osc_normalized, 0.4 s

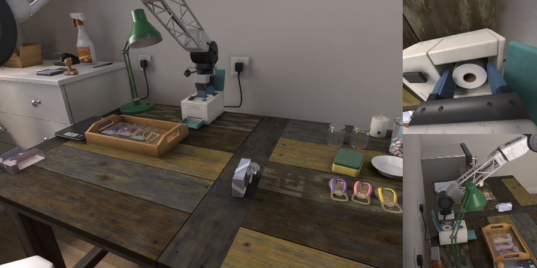R 743 744 86, 0 0 -100, 71 71 0, 65. Camera 378 -348 427, 27 87 -41, 95 -31 -5

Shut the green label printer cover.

[0.000, 0.000, 0.106, 0.000, 0.000, 0.000, -0.38]
